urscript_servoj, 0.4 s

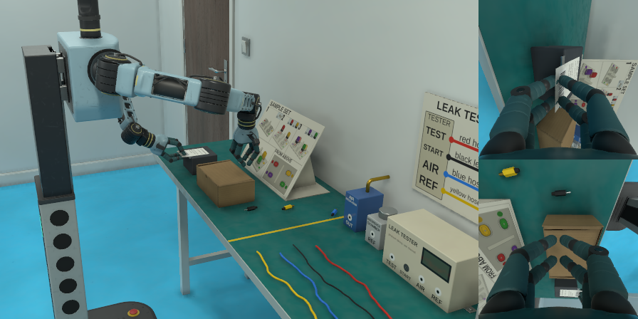R joints 79 34 -99 84 88 -65 -132, 519 -116 165, 3 18 -98, -100 -2 -3, 3, tips 19 -9 131, 19 10 131, -19 10 131, -19 -10 131. L joints 48 60 -120 115 -40 -69 -54, 399 251 80, 87 1 -50, 50 1 87, 0, tips 19 8 131, 19 -7 131, -19 -9 131, -19 7 131. Torso joints 814. Base. Camera -181 -1689 831, 37 86 -36, 92 -39 1
servoj([1.3808, 0.5913, -1.7354, 1.4606, 1.5325, -1.1294, -2.2957]) # right
rq_move(248) # right
set_thumb([0.019, -0.009, 0.131]) # right
set_index([0.019, 0.010, 0.131]) # right
set_middle([-0.019, 0.010, 0.131]) # right
set_ring([-0.019, -0.010, 0.131]) # right
servoj([0.8387, 1.0539, -2.0878, 2.0078, -0.7039, -1.1964, -0.9439]) # left
rq_move(255) # left
set_thumb([0.019, 0.008, 0.131]) # left
set_index([0.019, -0.007, 0.131]) # left
set_middle([-0.019, -0.009, 0.131]) # left
set_ring([-0.019, 0.007, 0.131]) # left
set_torso([0.814])
set_base([0.000, 0.000, 0.0000])

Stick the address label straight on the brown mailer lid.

set_ring([-0.019, -0.009, 0.131]) # right
servoj([0.8389, 1.0534, -2.0878, 2.0075, -0.7028, -1.1962, -0.9446]) # left
set_thumb([0.019, -0.017, 0.115]) # left
set_index([0.019, 0.030, 0.103]) # left
set_middle([-0.019, 0.026, 0.106]) # left
set_ring([-0.019, -0.031, 0.102]) # left
set_base([0.000, 0.000, 0.0001])
